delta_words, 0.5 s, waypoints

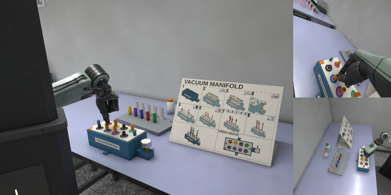R -195 406 988, 1 100 7, 8 -7 99, 0, tips 18 50 149, 23 64 151, 8 53 79, -14 50 71. Base. Camera 545, -2 31 95, 100 6 0

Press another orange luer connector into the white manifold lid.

R right 34 down 5 near 25 ccw 2 open 1t502507498i501491497m500500502r500500501 B500500500
